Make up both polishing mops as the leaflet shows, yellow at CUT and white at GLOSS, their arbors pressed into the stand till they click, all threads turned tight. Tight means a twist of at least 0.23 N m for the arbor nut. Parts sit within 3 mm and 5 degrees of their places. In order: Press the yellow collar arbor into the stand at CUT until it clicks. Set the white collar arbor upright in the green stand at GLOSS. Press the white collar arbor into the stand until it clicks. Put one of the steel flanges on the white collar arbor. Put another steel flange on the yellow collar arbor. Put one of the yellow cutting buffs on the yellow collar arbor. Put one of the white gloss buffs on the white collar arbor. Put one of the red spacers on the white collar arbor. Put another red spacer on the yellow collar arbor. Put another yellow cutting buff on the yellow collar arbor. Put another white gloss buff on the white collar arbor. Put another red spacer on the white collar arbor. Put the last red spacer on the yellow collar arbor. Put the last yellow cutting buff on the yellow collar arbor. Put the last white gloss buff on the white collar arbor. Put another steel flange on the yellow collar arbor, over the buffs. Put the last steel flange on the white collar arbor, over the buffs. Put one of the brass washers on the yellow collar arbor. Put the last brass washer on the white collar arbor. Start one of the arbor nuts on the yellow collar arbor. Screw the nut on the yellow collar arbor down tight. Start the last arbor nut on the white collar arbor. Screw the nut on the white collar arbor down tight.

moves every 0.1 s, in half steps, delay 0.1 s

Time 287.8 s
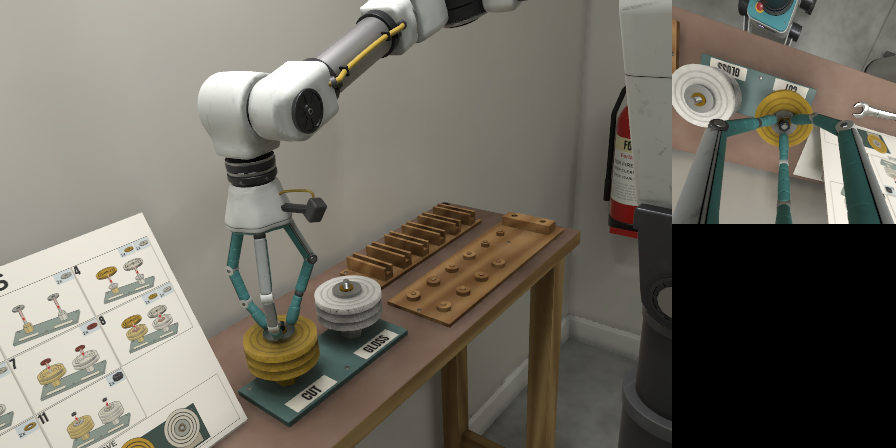C523 R471600415500600500423500436026t500480699i517510699m483510700e543503468

R502498498500342500500
R502498498500342500500
R500498498500346500500t500505500i496497500m505497500e495490495
R500498498502354500500t500510500i491495500
R500500498502382500500t500505500i496498500m505497500
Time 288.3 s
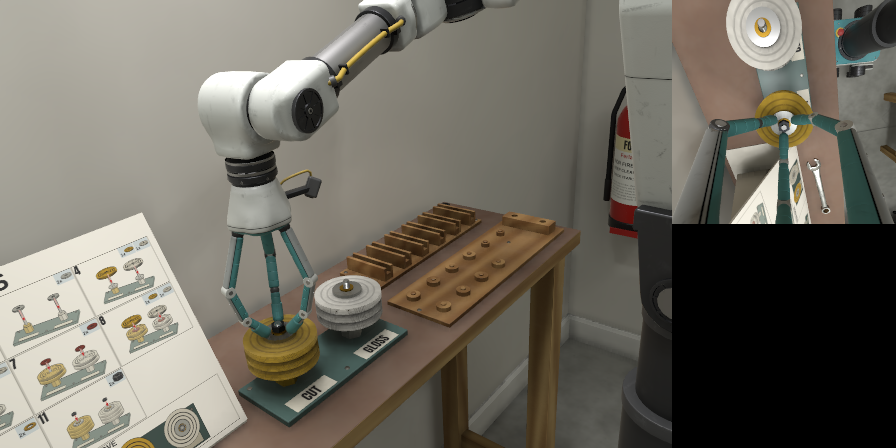C523 R471600415500600500529500404018t500485699i513508699m486508700e542501468

R502502498500424500500t500501500i501500500m501500500
R502502498500484500500t500505498i494496497m509496497
R500500498500548500500t500511496i487492495m515492494
R500500498500598500500t500508497i490494496m511494495e500504500
R500500498500632500500t500508497i489494496m512492495
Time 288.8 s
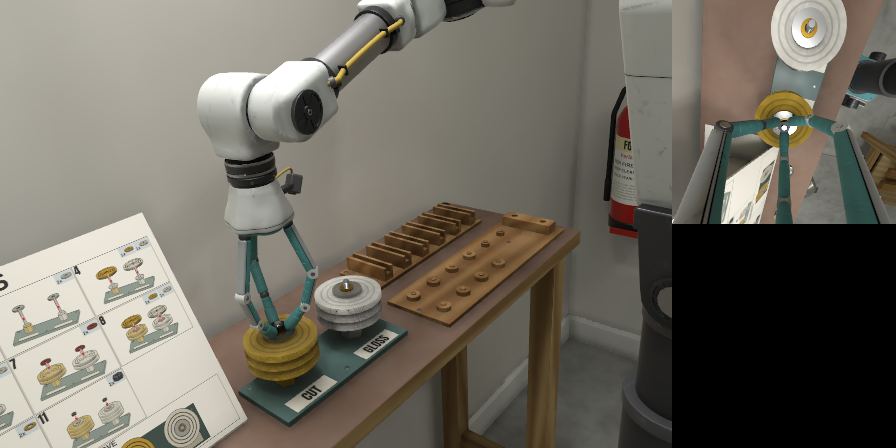C523 R471600415500600500544500410013t500488699i511506699m489507699e542501467

R502498498500648500500t500509497i488494496
R502498498500656500500i487494495e500510500
R500498498500658500500m512491495
R499498496500658500500t500510496i486493494m514490494
R499500496500658500500t500512496i484492494m515489494e502510502
